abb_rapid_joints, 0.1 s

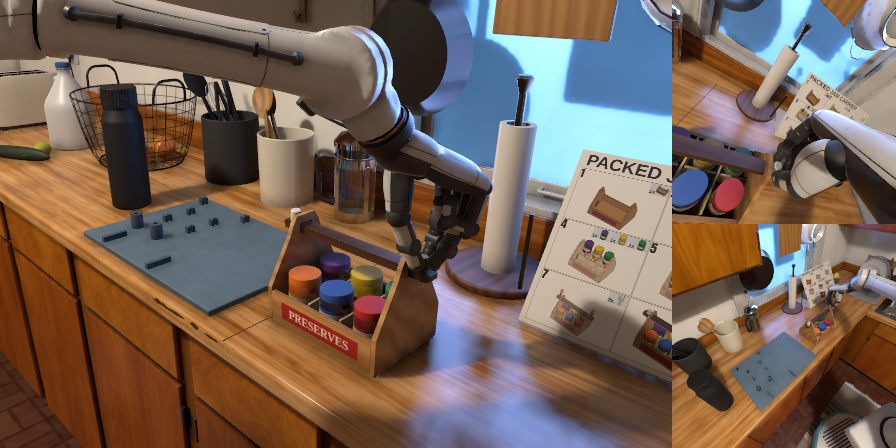R joints 16 31 69 7 49 -43, 811 -147 172, 6 0 -100, 100 7 6, 6, tips 21 51 177, 34 84 179, 9 74 176, -14 61 80, -31 59 73. Torso joints 503. Base. Camera 392 -695 495, 42 82 -38, 89 -45 2
MoveAbsJ [16.4,31.4,69.4,6.7,49.1,-43.4], vmax, fine, tool0;
g_MoveTo 6.0;
Set_thumb [20.9,51.3,176.6];
Set_index [34.0,83.6,179.1];
Set_middle [9.0,73.7,176.3];
Set_ring [-14.4,60.5,80.2];
Set_little [-31.1,59.1,72.8];
Set_torso [503.3];
Set_base [0.0,0.0,0.0];

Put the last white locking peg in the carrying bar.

MoveAbsJ [16.5,31.6,69.2,6.6,49.2,-43.4], vmax, fine, tool0;
g_MoveTo 7.6;
Set_thumb [21.0,51.0,176.2];
Set_index [34.0,84.6,179.1];
Set_middle [8.0,75.7,176.3];
Set_ring [-13.7,60.6,82.2];
Set_little [-31.2,59.1,73.9];
Set_base [0.0,0.2,0.0];
